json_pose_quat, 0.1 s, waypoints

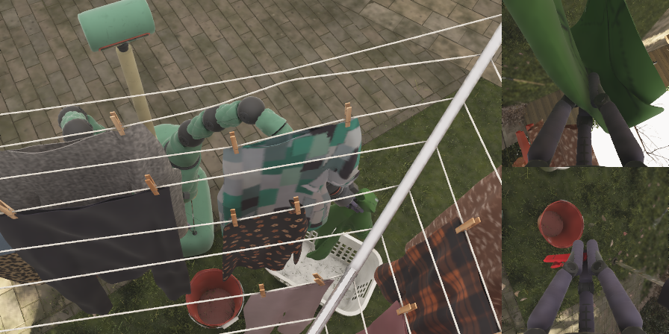R 374 119 764, 38 53 -76, 37 67 65, 7. L 458 793 927, 31 66 -69, -88 47 5, 10. Camera 1075 226 2554, -46 10 -88, 15 99 3
{"right": {"position": [0.374, 0.119, 0.764], "rotation": [0.119, 0.248, 0.905, 0.325], "gripper": 0.007}, "left": {"position": [0.458, 0.793, 0.927], "rotation": [0.327, -0.463, 0.793, 0.225], "gripper": 0.010}}

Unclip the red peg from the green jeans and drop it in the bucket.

{"right": {"position": [0.383, 0.125, 0.737], "rotation": [0.116, 0.245, 0.906, 0.325], "gripper": 0.001}, "left": {"position": [0.461, 0.793, 0.890], "rotation": [0.327, -0.464, 0.792, 0.225], "gripper": 0.005}}
